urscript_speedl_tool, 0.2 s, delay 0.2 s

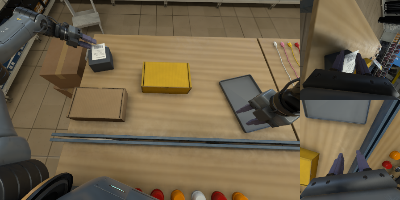R 355 423 101, 0 100 0, 50 0 -87, 40. L -334 521 551, 75 64 16, 63 -77 13, 36. Base. Camera 1465, 0 93 36, 100 0 0

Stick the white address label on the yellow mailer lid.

speedl(in_tool([0.000, 0.000, 0.000, 0.00, 0.00, 0.00]), a=5) # right
rq_move(147) # right
speedl(in_tool([0.000, 0.000, 0.000, 0.00, 0.00, 0.00]), a=5) # left
rq_move(255) # left
set_base([0.000, 0.000, 0.00])
